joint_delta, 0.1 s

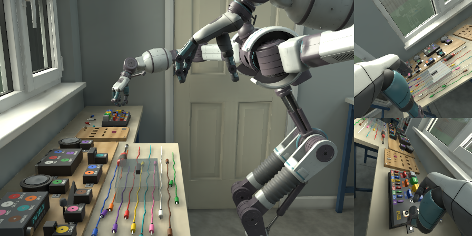R joints 114 66 -93 88 118 -51 -50, 767 -376 72, 1 6 -100, 50 86 5, 4, tips 25 41 133, 27 76 136, 9 54 92. L joints 102 131 -53 128 112 -63 3, 361 581 370, 0 0 -100, -100 0 0, 119, tips 22 14 152, 30 -130 154, 6 -130 154. Torso joints 388. Base. Camera 445 1503 487, 0 -97 -25, -100 0 0

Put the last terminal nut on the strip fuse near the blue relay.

R523527465571360598747501t500499500i500500500m500500500 L500500500500499500500500 B500500500
